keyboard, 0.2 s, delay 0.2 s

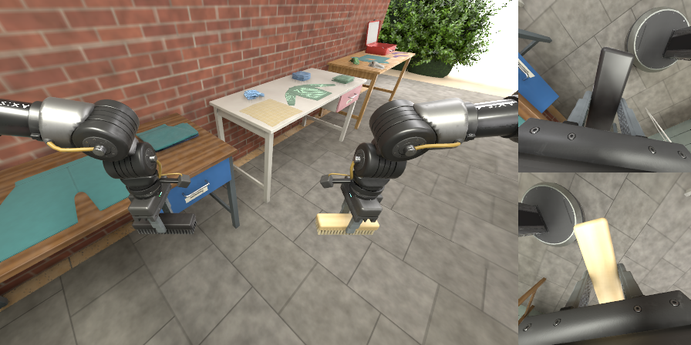R 242 452 314, 0 100 0, 1 0 100, 43. L -258 454 316, 0 100 0, -1 0 -100, 43. Base. Head 0 41. Camera 655, 0 66 75, 100 0 0

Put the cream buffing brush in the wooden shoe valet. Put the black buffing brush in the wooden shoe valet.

R> x10 L> d1 x10 B 47 -3 -6.7
